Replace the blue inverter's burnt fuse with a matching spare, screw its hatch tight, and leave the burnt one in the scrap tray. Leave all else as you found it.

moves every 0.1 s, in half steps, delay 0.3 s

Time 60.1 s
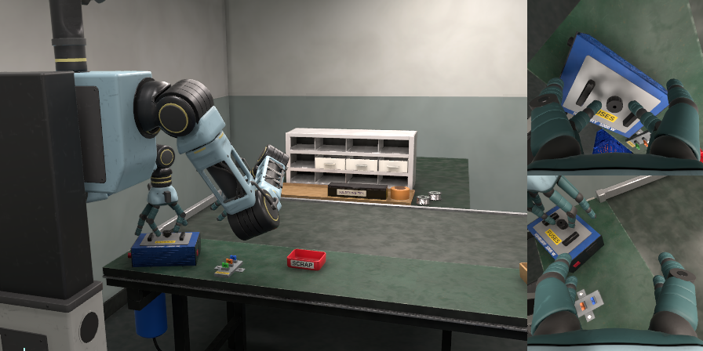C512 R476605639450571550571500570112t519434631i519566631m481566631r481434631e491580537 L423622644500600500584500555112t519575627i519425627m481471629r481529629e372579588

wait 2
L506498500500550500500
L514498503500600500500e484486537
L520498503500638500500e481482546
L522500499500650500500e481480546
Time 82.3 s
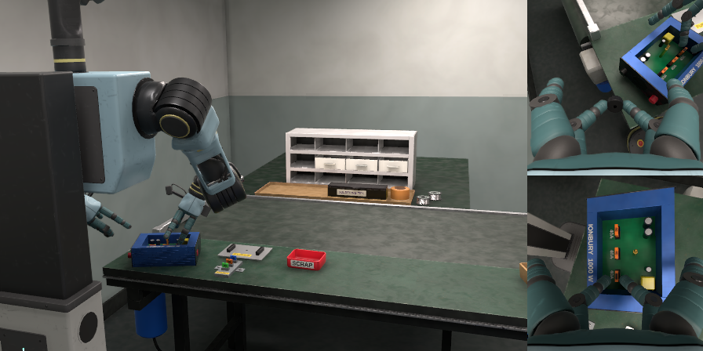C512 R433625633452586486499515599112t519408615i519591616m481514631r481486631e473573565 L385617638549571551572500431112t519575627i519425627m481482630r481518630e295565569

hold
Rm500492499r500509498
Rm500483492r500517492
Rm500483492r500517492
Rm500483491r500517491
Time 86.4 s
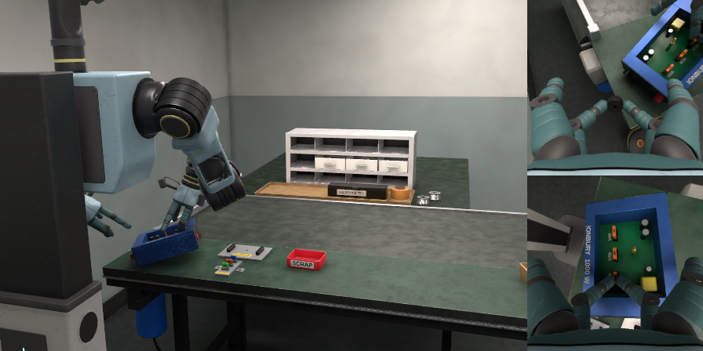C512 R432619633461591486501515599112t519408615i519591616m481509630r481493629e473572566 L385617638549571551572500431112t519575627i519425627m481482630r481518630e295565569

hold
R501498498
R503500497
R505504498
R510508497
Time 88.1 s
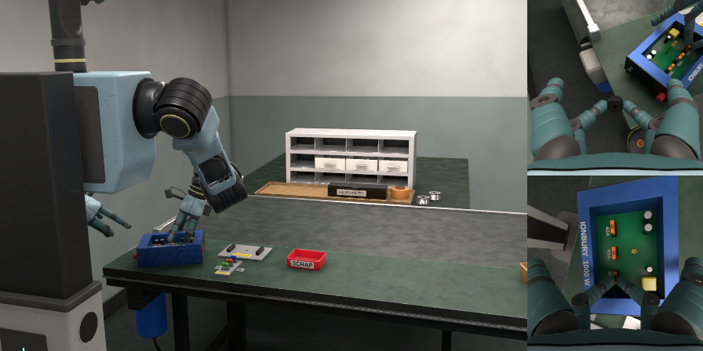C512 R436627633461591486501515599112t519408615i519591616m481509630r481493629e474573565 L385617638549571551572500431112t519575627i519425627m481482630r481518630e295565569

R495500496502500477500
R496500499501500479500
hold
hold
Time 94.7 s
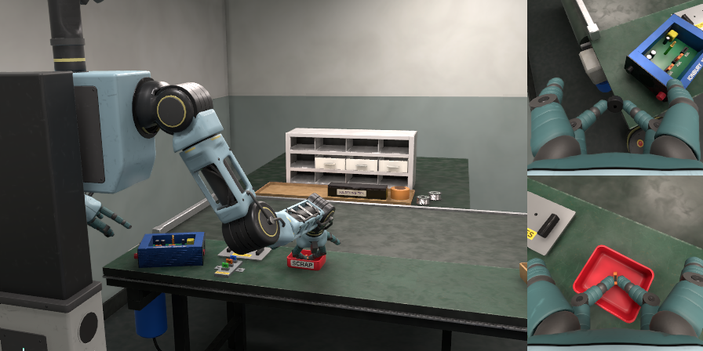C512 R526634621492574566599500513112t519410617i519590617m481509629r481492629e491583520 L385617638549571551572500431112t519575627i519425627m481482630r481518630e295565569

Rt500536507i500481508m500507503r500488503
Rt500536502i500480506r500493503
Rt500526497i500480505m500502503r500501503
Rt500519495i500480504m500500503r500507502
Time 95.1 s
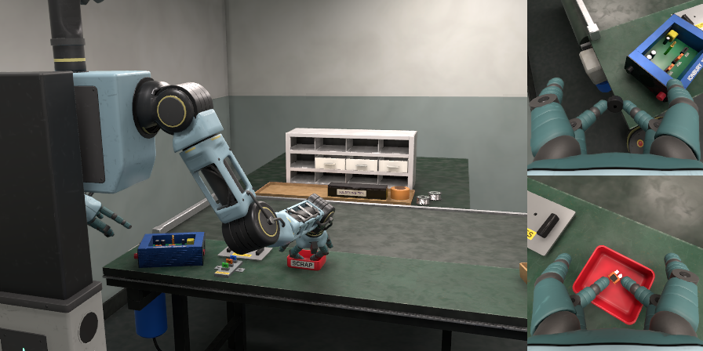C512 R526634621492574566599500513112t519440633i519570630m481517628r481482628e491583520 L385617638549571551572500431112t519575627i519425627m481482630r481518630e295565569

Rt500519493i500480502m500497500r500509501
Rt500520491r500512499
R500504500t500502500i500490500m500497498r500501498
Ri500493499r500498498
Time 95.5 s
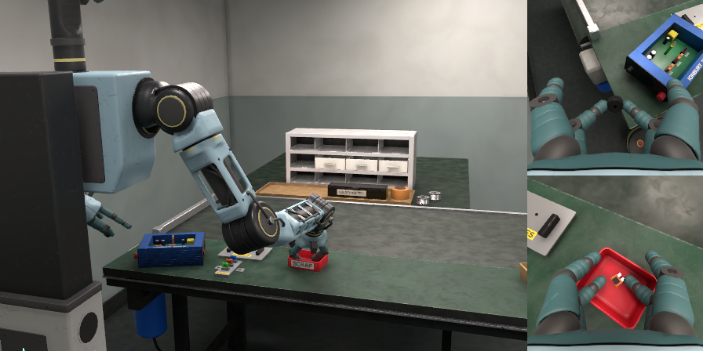C512 R526634621491575566599500513055t519476634i519547637m481521631r481480631e491583520 L385617638549571551572500431112t519575627i519425627m481482630r481518630e295565569

Ri500494499m500499500r500496500
Rt500497501i500495498r500493501
R498490499t500502500i500483494m500497501r500500502
R496472499
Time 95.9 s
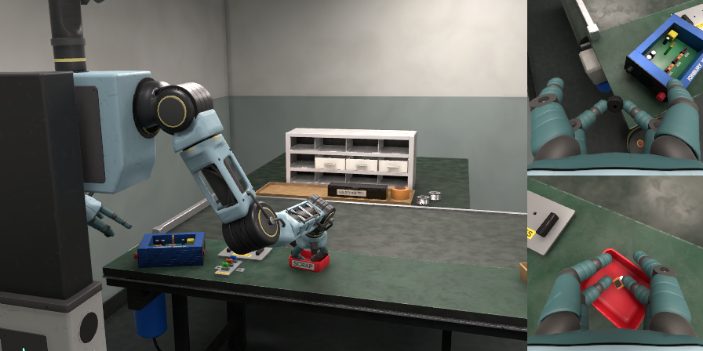C512 R526635621491574566599500513029t519486630i519532638m481517630r481487629e491583520 L385617638549571551572500431112t519575627i519425627m481482630r481518630e295565569

R484460496498492499500t500503499i500485495m500499500r500500501
R462458494494478498500t500507497i500484494m500491497r500508497
R441468493491466495500t500501500i500499499m500499500r500501500
R426476492491458495500t500499501
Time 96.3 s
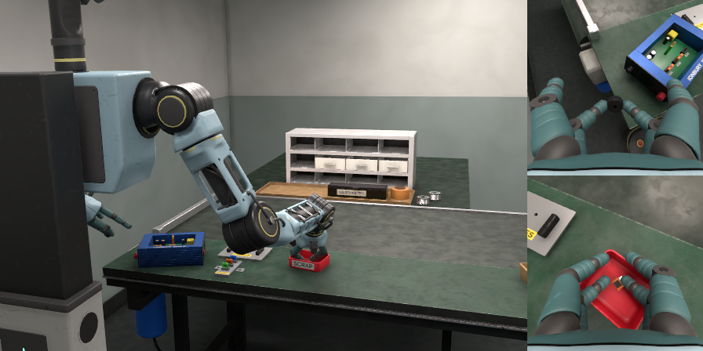C512 R526633621491574566599500513016t519485631i519518633m481515631r481485631e491583520 L385617638549571551572500431112t519575627i519425627m481482630r481518630e295565569

R420482492489454494500
R418488491489452494500m500501501
R416492490489450494500
R416496490489450496500
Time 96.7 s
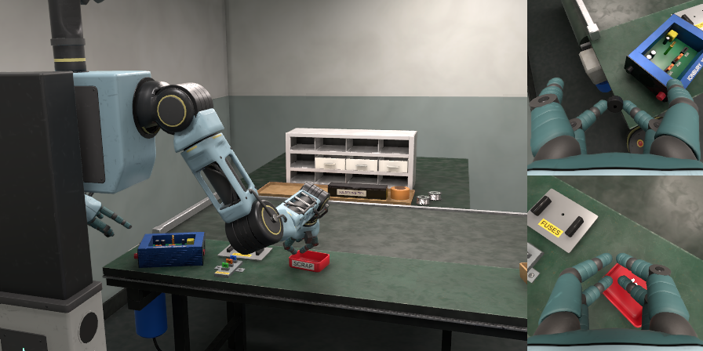C512 R518628620484577561596498528006t519488631i519510630m481512630r481488630e492581518 L385617638549571551572500431112t519575627i519425627m481482630r481518630e295565569

R416498490489452496500
R417498493489452496500
R417498493489452494500
R416500490489452494500
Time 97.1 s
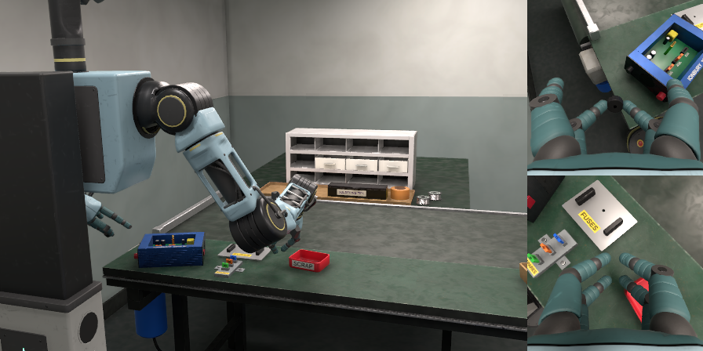C512 R504626618471582550585497553010t519487631i519513631m481513631r481487631e495580518 L385617638549571551572500431112t519575627i519425627m481482630r481518630e295565569

R416500490489452494500
R416500490489452496500
R420498492489454496500
R422498492489456496500
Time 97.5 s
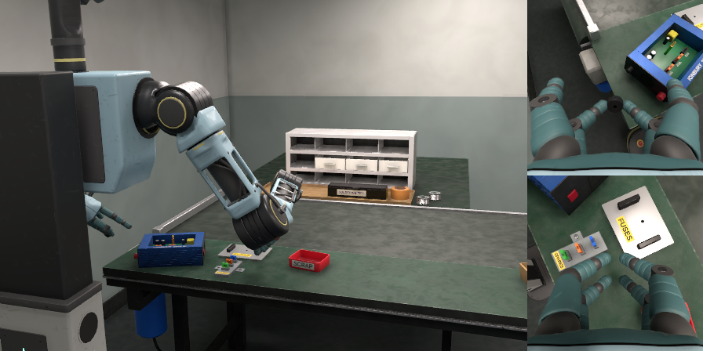C512 R490626617463586536567499574010t519487631i519513631m481513631r481487631e496580522 L385617638549571551572500431112t519575627i519425627m481482630r481518630e295565569

R432498494491462497500
R449498494492470497500
R467498496496482499500
R484498498498490499500
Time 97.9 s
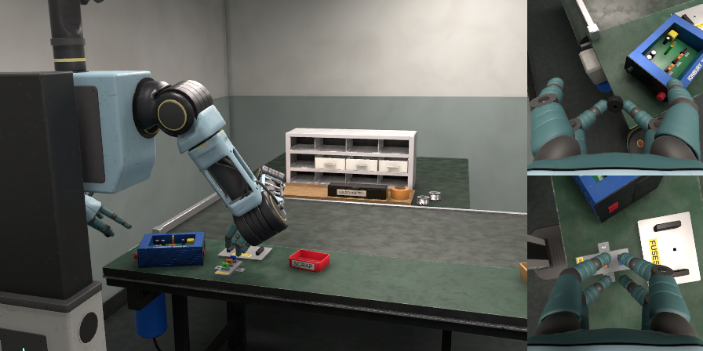C512 R476627615458589520546502589010t519487631i519513631m481513631r481487631e495580528 L385617638549571551572500431112t519575627i519425627m481482630r481518630e295565569

hold
hold
hold
hold
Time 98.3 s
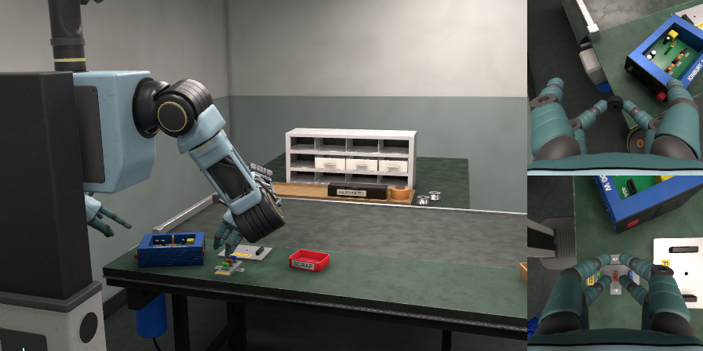C512 R469627614457590511533504594010t519487631i519513631m481513631r481487631e494580532 L385617638549571551572500431112t519575627i519425627m481482630r481518630e295565569

hold
hold
hold
R499500497
hold
R498502499
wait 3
R500510496
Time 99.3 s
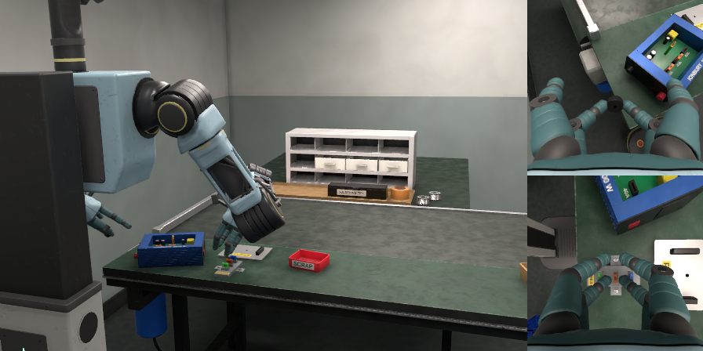C512 R469627614457590510533505594010t519487631i519513631m481513631r481487631e494580532 L385617638549571551572500431112t519575627i519425627m481482630r481518630e295565569

R500522496
R500528494
R501526496
hold
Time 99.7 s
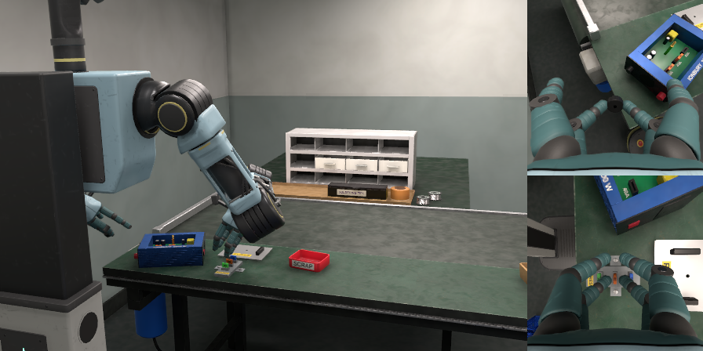C512 R468628614457590510533505594010t519487631i519513631m481513631r481487631e494580532 L385617638549571551572500431112t519575627i519425627m481482630r481518630e295565569

hold
hold
R499500497
hold
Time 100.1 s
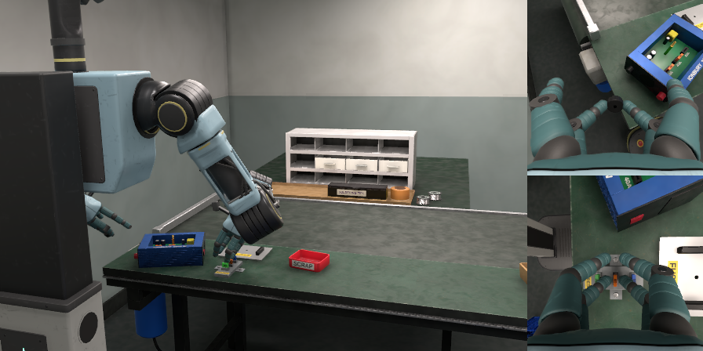C512 R469632614457590510533505594010t519487631i519513631m481513631r481487631e493580532 L385617638549571551572500431112t519575627i519425627m481482630r481518630e295565569

hold
Rt500505500i500496500m500495500r500504500
hold
Rt500506500i500496500m500495500r500504500
Rt500506500i500496500m500495500r500504500
Rt500504500i500496500m500499500r500499500
Ri500496500r500499500
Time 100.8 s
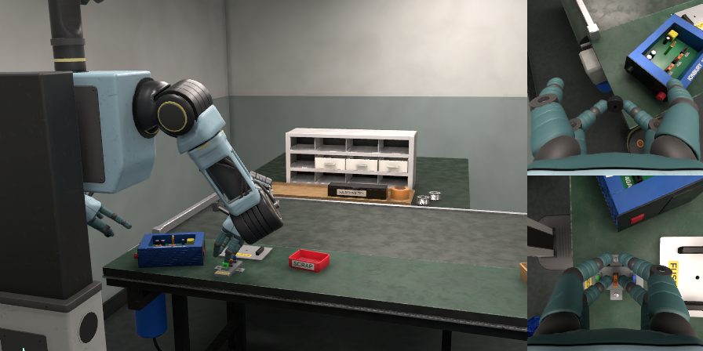C512 R469632614457590510533505594004t519490631i519511631m481510631r481489631e493580532 L385617638549571551572500431112t519575627i519425627m481482630r481518630e295565569

Rt500504498i500495498m500493497r500506498
hold
Rr500507498
Rm500493498
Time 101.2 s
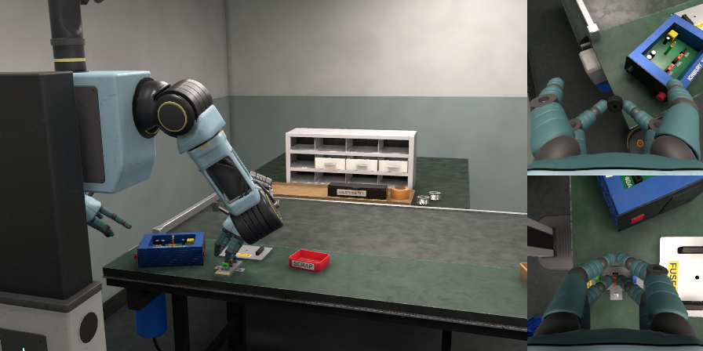C512 R469632614457590510533505594000t519495632i519508631m481509632r481489631e493580532 L385617638549571551572500431112t519575627i519425627m481482630r481518630e295565569

hold
Rt500489500i500510500m500492495r500510495
Rt500483500m500489494r500513493
Rt500472504i500519504
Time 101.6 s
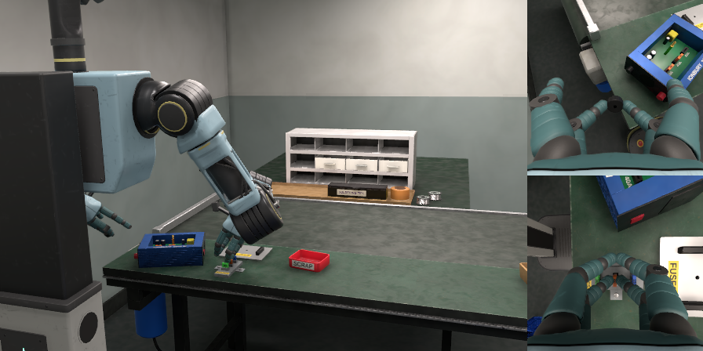C512 R469632614457590510533505594000t519495631i519508631m481508632r481491631e493580532 L385617638549571551572500431112t519575627i519425627m481482630r481518630e295565569

Rt500465503i500519503r500511494
Rt500465500i500519502
Rt500464494i500520500r500511495
Rt500465489i500520499
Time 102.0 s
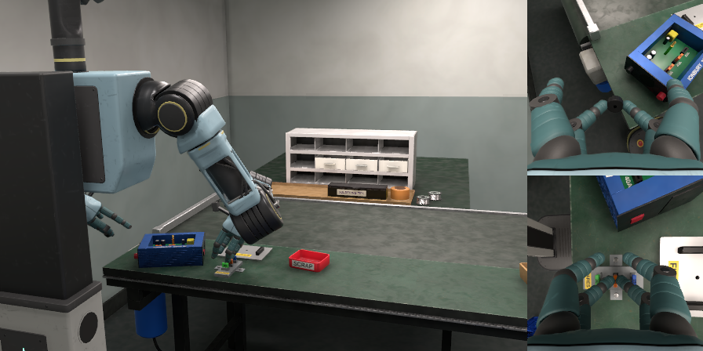C512 R469632614457590510533505594031t519473634i519521633m481508631r481492630e493580532 L385617638549571551572500431112t519575627i519425627m481482630r481518630e295565569

Rt500470487i500520498
Rt500478488i500520496
Rt500485490i500520495
Ri500519494r500511495
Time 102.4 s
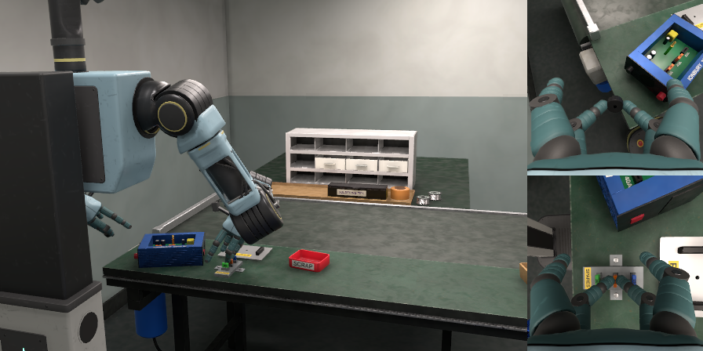C512 R469632614457590510533505594100t519428627i519544634m481508631r481492630e493580532 L385617638549571551572500431112t519575627i519425627m481482630r481518630e295565569

Ri500518493
hold
hold
Ri500500502
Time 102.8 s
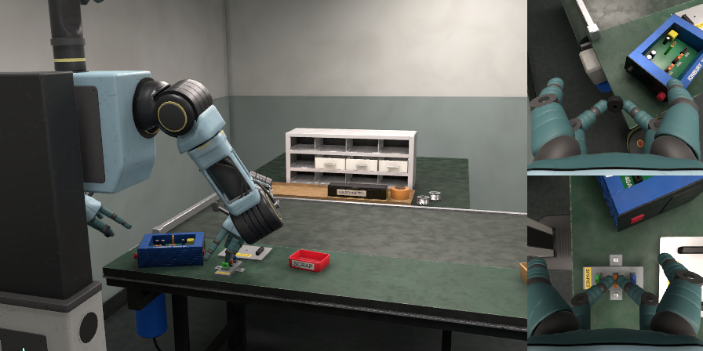C512 R469632614457590510533505594112t519409616i519567629m481508631r481492630e493580532 L385617638549571551572500431112t519575627i519425627m481482630r481518630e295565569

Ri500505498
Ri500508496
Ri500511494
Ri500509495
Ri500508495
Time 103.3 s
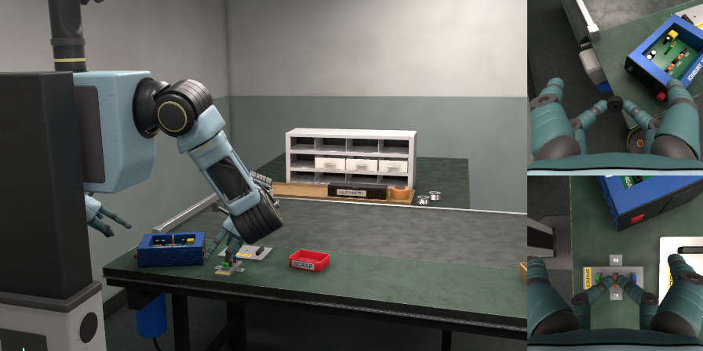C512 R469632614457590510533505594112t519408615i519576626m481508631r481492630e493580532 L385617638549571551572500431112t519575627i519425627m481482630r481518630e295565569

Ri500507495
hold
hold
R498484499
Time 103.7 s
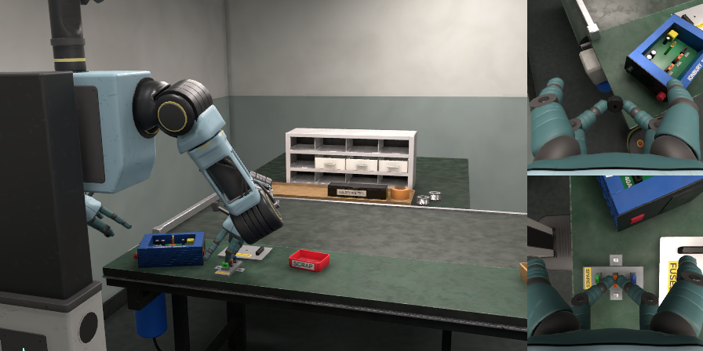C512 R469632614457590510533505594112t519408615i519587619m481508631r481492630e493580532 L385617638549571551572500431112t519575627i519425627m481482630r481518630e295565569

R492470504500498500500
R470456517500490500500
R446452531498482499500
R422450544497474501500
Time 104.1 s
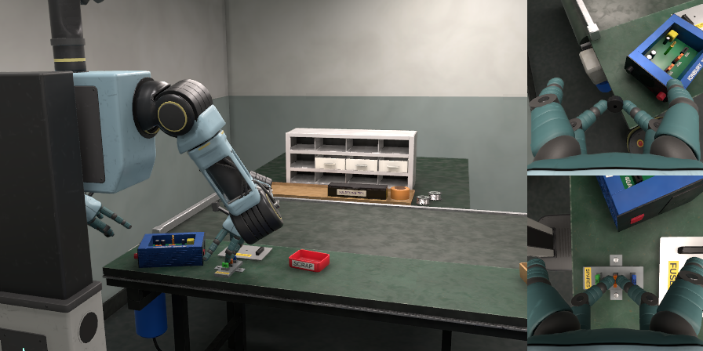C512 R469631614457590510533505594112t519408615i519592615m481508631r481492630e493580532 L385617638549571551572500431112t519575627i519425627m481482630r481518630e295565569

R411450550496470500500
R403454554496468500500
R403458556496468500500
R406474553497470501500
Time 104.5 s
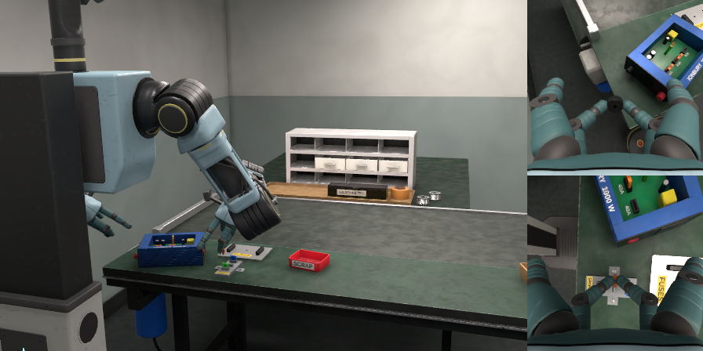C512 R461624618457590506525505597112t519408615i519592615m481508631r481492630e492580539 L385617638549571551572500431112t519575627i519425627m481482630r481518630e295565569

R414490547497472501500
R434504535497478501500
R452508525499484502500
hold
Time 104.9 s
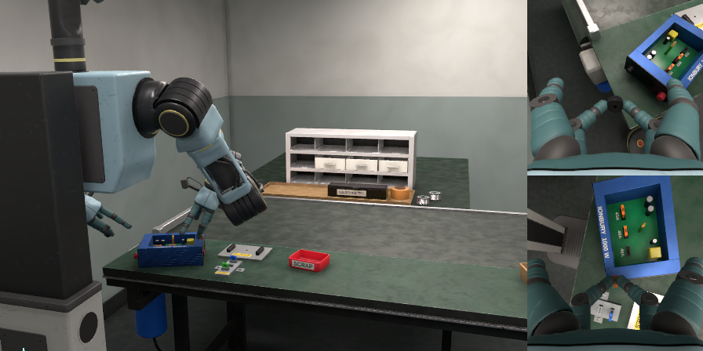C512 R445618627456590495507508599112t519408615i519592615m481508631r481492630e484576555 L385617638549571551572500431112t519575627i519425627m481482630r481518630e295565569

R490504505
R498500499
R501500498
hold
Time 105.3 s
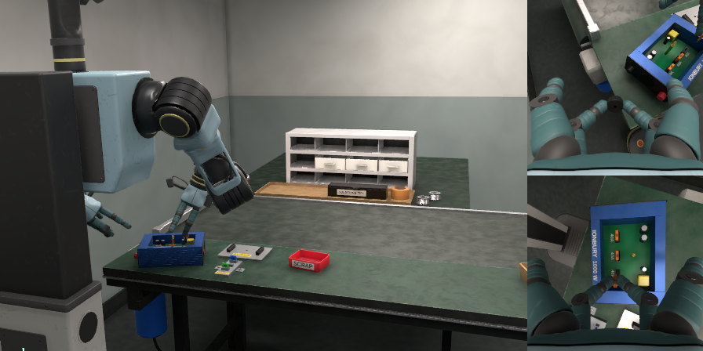C512 R436619632456589489496510599112t519408615i519592615m481508631r481492630e477573563 L385617638549571551572500431112t519575627i519425627m481482630r481518630e295565569

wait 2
R501506498501500498500
R501516498
R501524498503502499500
R503526497
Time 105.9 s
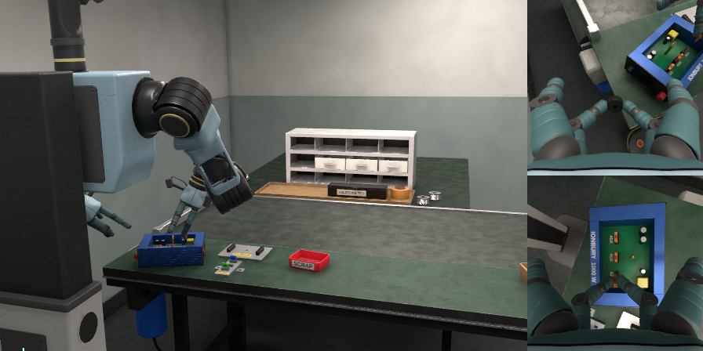C512 R435619633456589490496509599112t519408615i519592615m481508631r481492630e477573563 L385617638549571551572500431112t519575627i519425627m481482630r481518630e295565569

R503524497503502499500
R501520496
R501514498503500499500
hold
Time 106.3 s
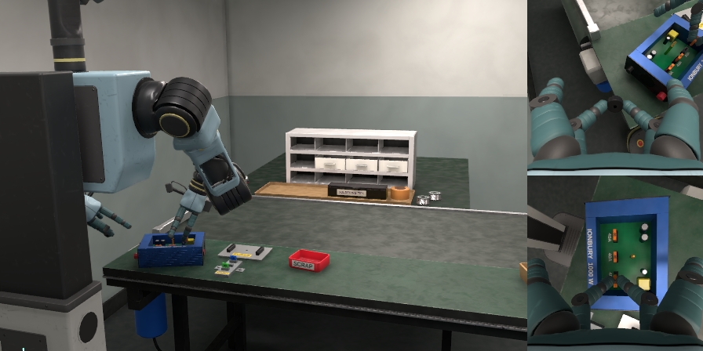C512 R436623633457590491496508600112t519408615i519592615m481508631r481492630e476574563 L385617638549571551572500431112t519575627i519425627m481482630r481518630e295565569

hold
hold
hold
hold
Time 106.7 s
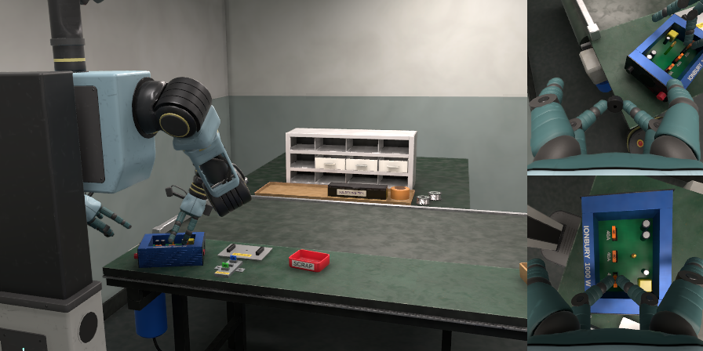C512 R436625633457590492496507600112t519408615i519592615m481508631r481492630e476574562 L385617638549571551572500431112t519575627i519425627m481482630r481518630e295565569

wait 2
R501498496502502501500
R500502496
R500504496
R500506496
R501506496
R501508496
R501510496
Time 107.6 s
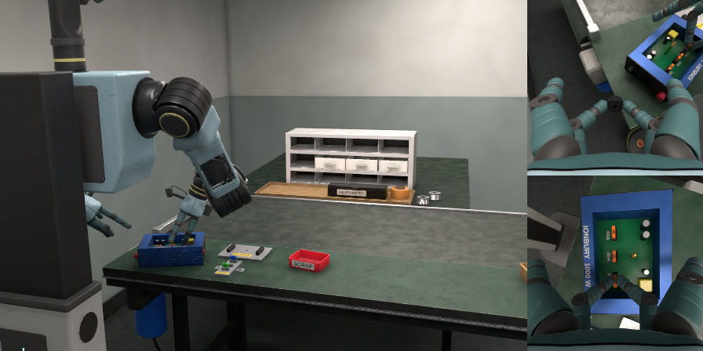C512 R436625632457590493497507600112t519408615i519592615m481508631r481492630e476575562 L385617638549571551572500431112t519575627i519425627m481482630r481518630e295565569

R501512496
R501512496
hold
hold
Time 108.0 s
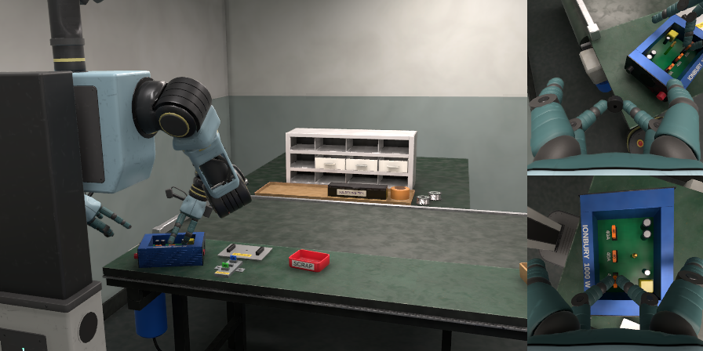C512 R436626632457590493497506600112t519408615i519592615m481508631r481492630e476575561 L385617638549571551572500431112t519575627i519425627m481482630r481518630e295565569

hold
R501508496499500502500
hold
hold
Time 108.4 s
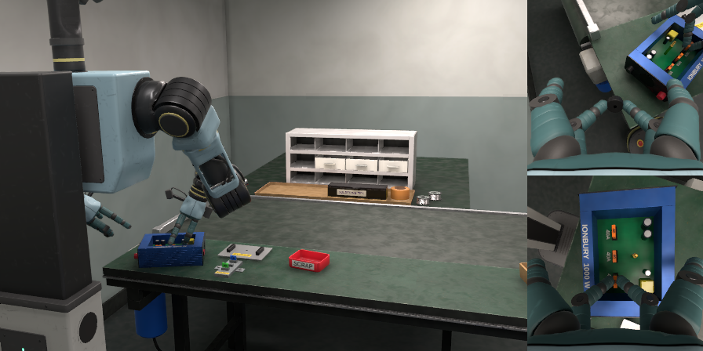C512 R435627632457590493497506600112t519408615i519592615m481508630r481492630e476575562 L385617638549571551572500431112t519575627i519425627m481482630r481518630e295565569

R503510497500500506500
R505510498500500513500
R506510496498500516500
R506510496498500516500
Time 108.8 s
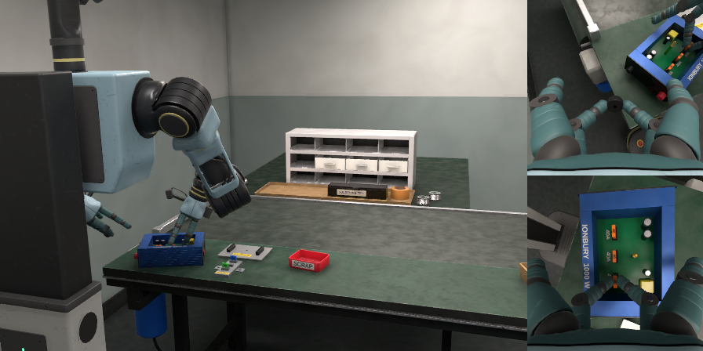C512 R435627632457590493497506600112t519408615i519592615m481508630r481492630e476575562 L385617638549571551572500431112t519575627i519425627m481482630r481518630e295565569

R502512494499500504500
R498512495500500489500
R493514495500500477500
R491514497500500472500
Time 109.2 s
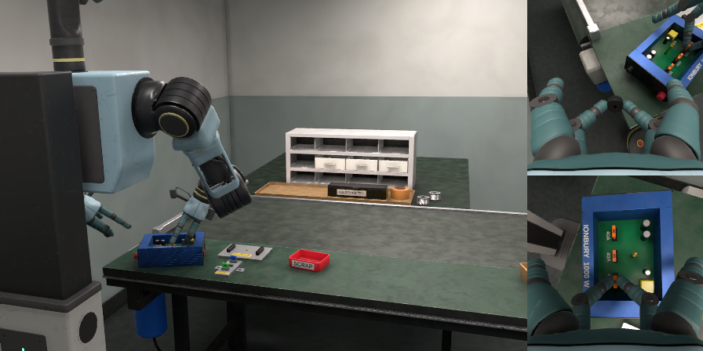C512 R436627632450586493497507600112t519408615i519592615m481508630r481492630e477575561 L385617638549571551572500431112t519575627i519425627m481482630r481518630e295565569

R491514497500500470500
R493514495501500473500
R495512496501500481500
hold
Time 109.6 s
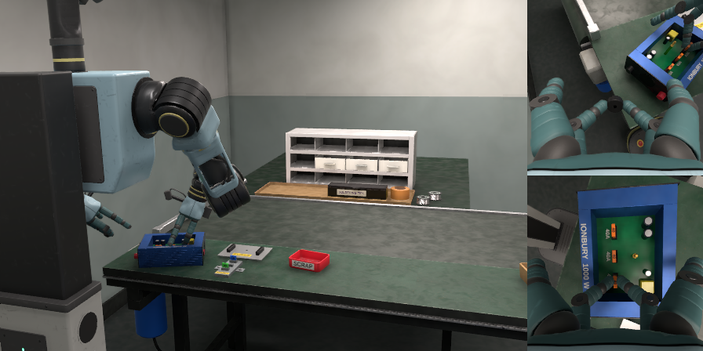C512 R435627632461592493497507600112t519408615i519592615m481508630r481492630e476575562 L385617638549571551572500431112t519575627i519425627m481482630r481518630e295565569

hold
hold
hold
R503506497
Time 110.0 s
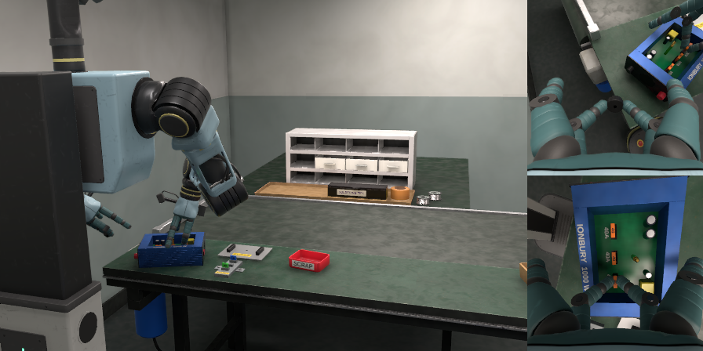C512 R434628632471596494498506600112t519408615i519592615m481508630r481492630e474574563 L384617638549571551572500431112t519575627i519425627m481482630r481518630e295565569

R503502497
R503498497
R503496497
hold
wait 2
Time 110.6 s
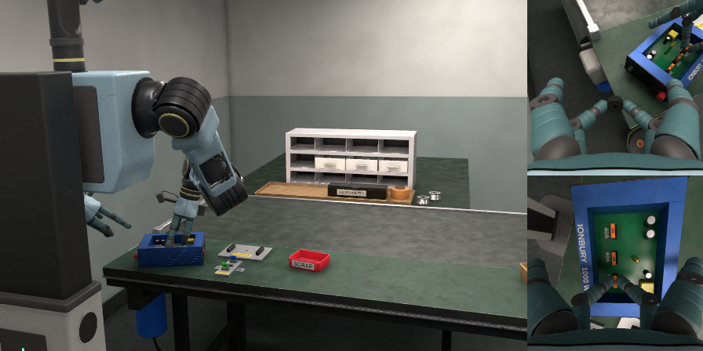C512 R434628632471596493498506600112t519408615i519592615m481508630r481492630e474574563 L385617638549571551572500431112t519575627i519425627m481482630r481518630e295565569

hold
hold
Rm500505500r500493500
Rm500508500r500492499
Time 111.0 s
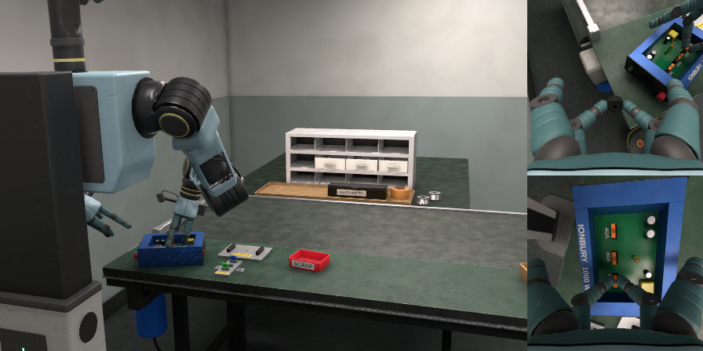C512 R434628632471595493498507600112t519408615i519592615m481508631r481492630e474574563 L385617638549571551572500431112t519575627i519425627m481482630r481518630e295565569

Rm500509500
Rm500504500r500496500
Rm500499500r500501501
hold
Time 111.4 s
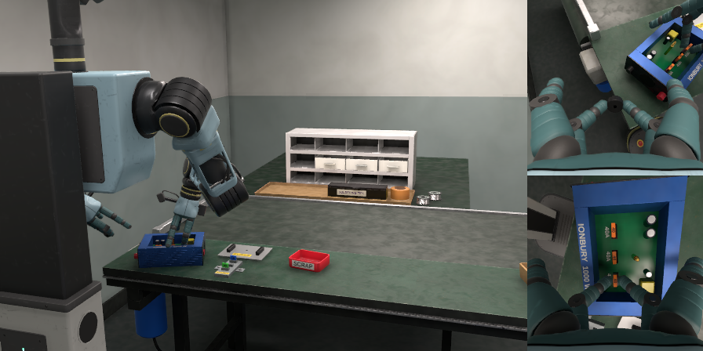C512 R435628632471595493498507600112t519408615i519592615m481513631r481487629e474574563 L385617638549571551572500431112t519575627i519425627m481482630r481518630e295565569

Rm500497501
Rr500502501
Rm500499500
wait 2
R501494496502500505500
R503490497505500510500
R508484496506498517500
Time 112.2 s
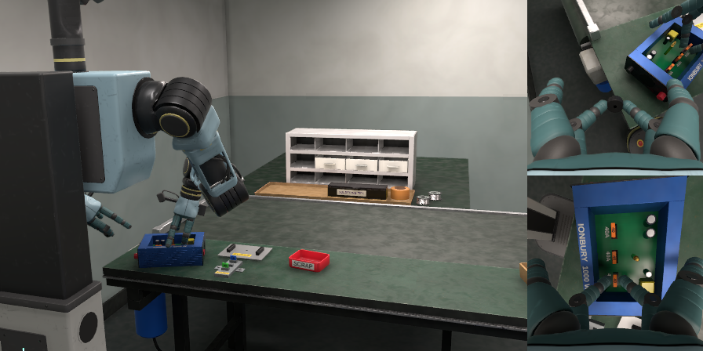C512 R435628632471595493498507600112t519408615i519592615m481513631r481487631e474574563 L385617638549571551572500431112t519575627i519425627m481482630r481518630e295565569

R510480495507496522500
R510482495507496522500
R506486496506498517500
hold
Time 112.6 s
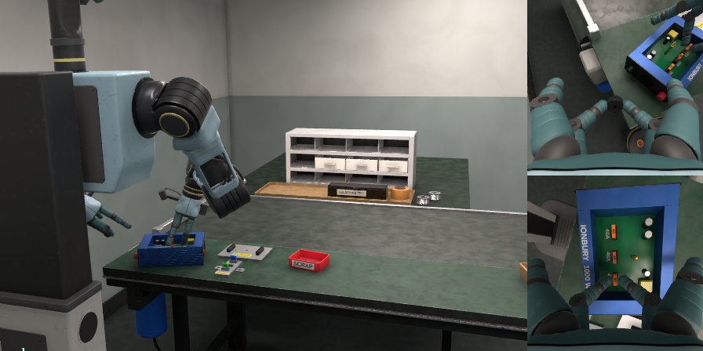C512 R435626632465594495497504600112t519408615i519592615m481513631r481488631e476575562 L385617638549571551572500431112t519575627i519425627m481482630r481518630e295565569

R501496498
R501498498499500502500
hold
R501498498
